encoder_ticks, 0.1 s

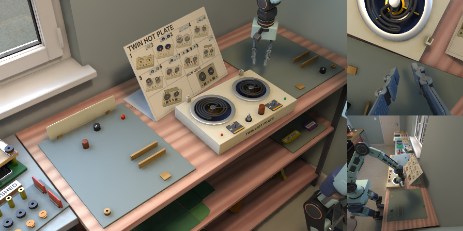R joints -42 39 -35 104 23 43 51, 519 102 120, 6 -9 -99, 81 58 0, 31. Torso joints 439. Base. Camera -356 1274 1085, 58 -47 -67, -64 -77 -1
1575,2491,1649,3229,2311,2537,2624,31,439,0,0,2048

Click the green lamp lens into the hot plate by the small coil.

1664,2513,1681,3178,2292,2521,2495,31,439,0,0,2048
